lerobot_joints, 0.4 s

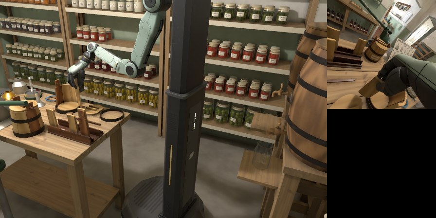R joints 0 16 91 35 -87 -60, 610 128 198, 4 4 -100, 43 90 5, 6, tips 20 44 149, 31 67 150, 8 69 149, -13 51 67. Torso joints 823. Base. Camera -713 1124 837, 49 -75 -45, -83 -56 3
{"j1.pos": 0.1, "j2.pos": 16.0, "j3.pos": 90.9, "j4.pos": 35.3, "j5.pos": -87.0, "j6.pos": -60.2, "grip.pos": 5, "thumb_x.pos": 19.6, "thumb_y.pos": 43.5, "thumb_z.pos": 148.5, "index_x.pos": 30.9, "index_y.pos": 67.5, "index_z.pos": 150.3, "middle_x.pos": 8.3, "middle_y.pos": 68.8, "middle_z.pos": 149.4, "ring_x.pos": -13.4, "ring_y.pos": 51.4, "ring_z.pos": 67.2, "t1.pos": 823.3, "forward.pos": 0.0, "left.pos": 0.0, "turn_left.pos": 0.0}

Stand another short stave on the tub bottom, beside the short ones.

{"j1.pos": 1.2, "j2.pos": 23.9, "j3.pos": 78.3, "j4.pos": 32.7, "j5.pos": -80.0, "j6.pos": -57.1, "grip.pos": 0, "thumb_x.pos": 21.7, "thumb_y.pos": 60.9, "thumb_z.pos": 142.8, "index_x.pos": 29.1, "index_y.pos": 57.6, "index_z.pos": 146.3, "middle_x.pos": 7.2, "middle_y.pos": 61.3, "middle_z.pos": 145.7, "ring_x.pos": -13.3, "ring_y.pos": 50.6, "ring_z.pos": 67.7, "t1.pos": 823.4, "forward.pos": 0.2, "left.pos": 0.0, "turn_left.pos": 0.0}
